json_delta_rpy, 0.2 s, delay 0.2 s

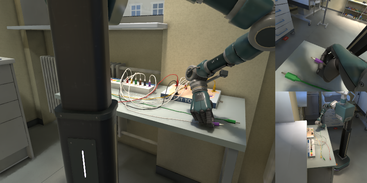R 113 -399 2, -15 -39 -91, -93 36 0, 0, tips 18 36 106, 19 58 107, 7 45 63, -10 41 57, -22 41 51. Base. Camera -494 -178 338, 94 10 -32, 11 -99 1

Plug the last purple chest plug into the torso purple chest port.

{"arm": {"position": {"x": 15.9, "y": -3.3, "z": 18.6}, "rotation": {"roll": 6.6, "pitch": -4.6, "yaw": -5.0}, "thumb": {"thumb_x": 0.0, "thumb_y": -3.0, "thumb_z": 2.0}, "index": {"index_x": -1.2, "index_y": 3.0, "index_z": 2.2}, "ring": {"ring_x": 0.3, "ring_y": 1.7, "ring_z": -0.8}}}
